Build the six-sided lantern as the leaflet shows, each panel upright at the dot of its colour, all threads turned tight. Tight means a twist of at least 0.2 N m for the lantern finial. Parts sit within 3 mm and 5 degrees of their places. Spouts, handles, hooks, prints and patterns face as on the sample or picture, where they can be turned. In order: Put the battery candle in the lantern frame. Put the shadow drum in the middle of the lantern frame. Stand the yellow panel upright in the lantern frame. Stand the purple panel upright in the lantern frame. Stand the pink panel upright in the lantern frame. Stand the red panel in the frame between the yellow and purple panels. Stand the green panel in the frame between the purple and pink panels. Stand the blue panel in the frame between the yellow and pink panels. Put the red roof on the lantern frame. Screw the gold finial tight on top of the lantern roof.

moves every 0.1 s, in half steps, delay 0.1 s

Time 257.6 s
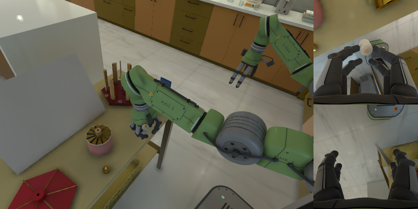C544 R619614431500600500426500433126t518426647i518574647m482574647r482426647e658574369 L505635357518598507583481553027t518522647i518479647m482484645r482516645e559577311

Lm500499500r500501500 B516498503
Lt500496499i500507498m500502500r500498500 B524497505
Lt500493498i500510497m500506498r500494498 B532496506
Lt500492498i500511497m500507498r500494498 B539495507
Lt500493498i500510497m500504499r500496499 B545495508
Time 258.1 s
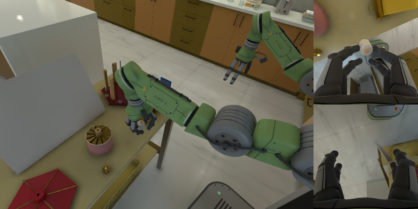C544 R612613438500600500427500432126t518426647i518574647m482574647r482426647e651574377 L499635363518598507582481554026t518522646i518479647m482485645r482515645e552577319

Lt500495499i500508498m500499501r500501501 B549495509
Lt500496499i500506498m500496501r500503501 B552494509
Lt500497499i500505498m500495501r500504501 B553494509
Lt500497499i500504499m500496501r500504501 B553494510
Lt500498499m500497501r500504501 B552494510
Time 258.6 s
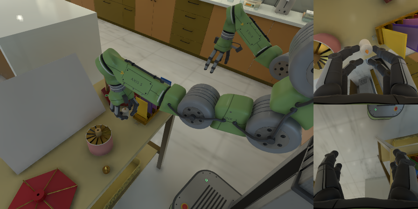C544 R591614460500600500429500429126t518426647i518574647m482574647r482426647e633574400 L480636381518598508580481556027t518521647i518479647m482486645r482514645e536577338

Li500504499 B549494509
B546495508
Lt500496499i500507498m500502499r500498499 B541496507
Lt500494499i500510498m500505499r500495499 B535496506
Lt500493498i500510497m500506498r500494498 B528497505
